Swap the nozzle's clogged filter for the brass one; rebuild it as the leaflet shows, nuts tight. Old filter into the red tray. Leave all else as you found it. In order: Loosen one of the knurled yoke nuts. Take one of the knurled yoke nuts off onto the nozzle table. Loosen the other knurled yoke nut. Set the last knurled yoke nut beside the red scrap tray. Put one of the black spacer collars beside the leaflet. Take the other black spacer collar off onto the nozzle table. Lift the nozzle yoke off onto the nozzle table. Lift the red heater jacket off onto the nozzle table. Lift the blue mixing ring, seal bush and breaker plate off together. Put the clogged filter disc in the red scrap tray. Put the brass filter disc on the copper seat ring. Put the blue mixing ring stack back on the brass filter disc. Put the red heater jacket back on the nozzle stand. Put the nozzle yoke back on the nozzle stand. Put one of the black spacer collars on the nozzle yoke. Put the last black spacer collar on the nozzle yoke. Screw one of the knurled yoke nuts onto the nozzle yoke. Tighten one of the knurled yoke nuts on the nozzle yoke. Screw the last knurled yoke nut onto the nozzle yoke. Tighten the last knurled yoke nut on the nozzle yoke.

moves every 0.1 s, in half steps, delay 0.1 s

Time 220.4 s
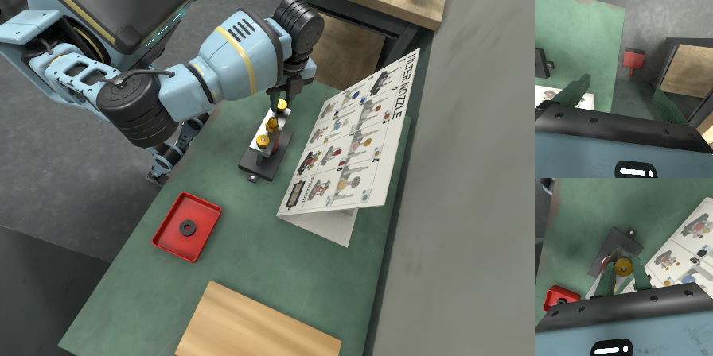C564 R519632366500600500598500521029e455590325 L533617438501600500543500590110e518583511

R498502499500610500500
R498502499502608501500
R498502499502608501500
R498502499500608503500
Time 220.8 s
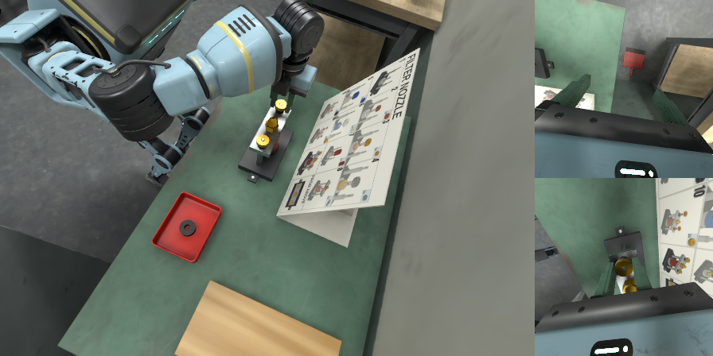C564 R520632366500600500576500435029e453588325 L533617438501600500543500590110e518583511

R498502499500608503500e494482505
R498502499500608503500
R497502500500610503500
R497502500502608501500
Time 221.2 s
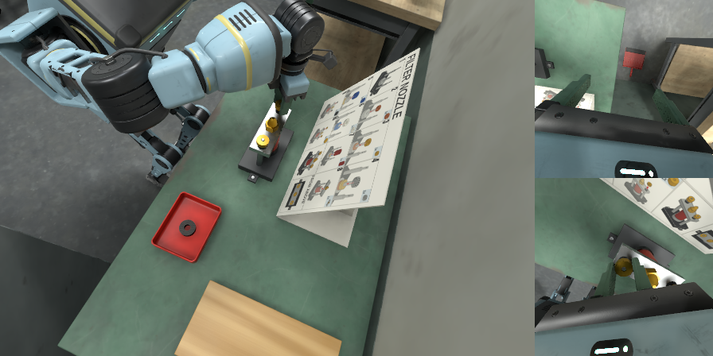C564 R520632366500600500514500401029e452584327 L533617438501600500543500590110e518584511

R497502500502606501500e492478507
R499502502502608501500
R499502502502608501500
R499502502502610501500
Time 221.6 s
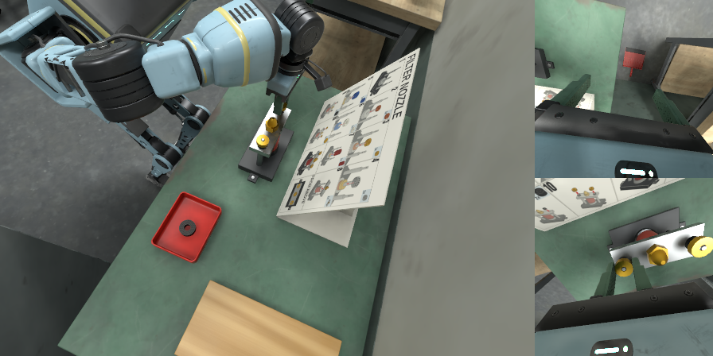C564 R520632366500600500437500422029e451580328 L533617438501600500543500590110e518583511

R499502502502608501500
R499502502502608501500e493478512
R499502502502608501500
R499502502502606501500
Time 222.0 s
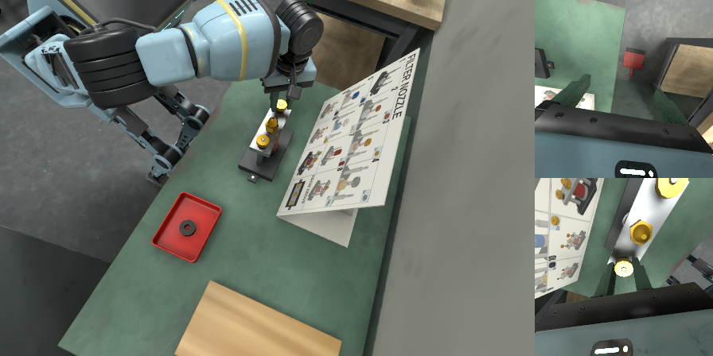C564 R520632366501600500400501493029e449575331 L533617438501600500543500590110e518584511

R499502502500608503500e493474520
R499502502500610503500
R498502503500604503500
R499502502502566501500
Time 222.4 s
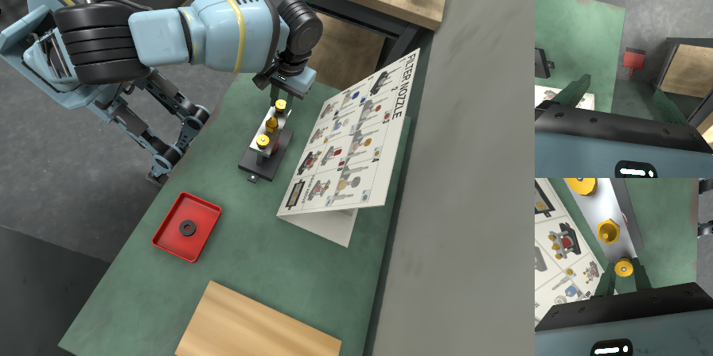C564 R520632366501600500426501567029e448570335 L533617438501600500543500590110e518583511

R499502502502526501500
hold
hold
R498502503500452500510e510528477
